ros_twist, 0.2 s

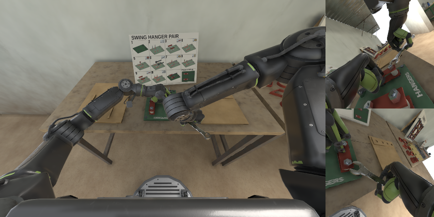R 372 -116 33, -3 -4 -100, 65 -76 1, 4, tips 17 33 106, 18 59 108, 6 45 62, -10 43 56, -22 42 51. L 491 -30 44, 0 -62 -78, 0 78 -62, 0, tips 21 -44 80, 17 -47 124, 6 -44 74, -10 -40 66, -23 -39 60. Base. Head 0 50. Camera 97 0 462, 64 0 -76, 0 -100 0

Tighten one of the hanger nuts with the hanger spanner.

right_twist: {linear: {x: 0.006, y: -0.004, z: 0.000}, angular: {x: 0.00, y: 0.00, z: 0.00}}
right_gripper: {position: 0.000}
right_thumb: {thumb_x: 0.000, thumb_y: 0.000, thumb_z: 0.000}
right_index: {index_x: 0.000, index_y: 0.000, index_z: 0.000}
right_middle: {middle_x: 0.000, middle_y: 0.000, middle_z: 0.000}
right_ring: {ring_x: 0.000, ring_y: 0.000, ring_z: 0.000}
right_little: {little_x: 0.000, little_y: 0.000, little_z: 0.000}
left_twist: {linear: {x: 0.000, y: 0.000, z: 0.000}, angular: {x: 0.00, y: 0.00, z: 0.00}}
left_gripper: {position: 0.000}
left_thumb: {thumb_x: 0.000, thumb_y: 0.000, thumb_z: 0.000}
left_index: {index_x: 0.000, index_y: 0.000, index_z: 0.000}
left_middle: {middle_x: 0.000, middle_y: 0.000, middle_z: 0.000}
left_ring: {ring_x: 0.000, ring_y: 0.000, ring_z: 0.000}
left_little: {little_x: 0.000, little_y: 0.000, little_z: 0.000}
cmd_vel: {linear: {x: 0.000, y: 0.000}, angular: {z: 0.00}}
head: {pan: 0.00, tilt: 0.00}
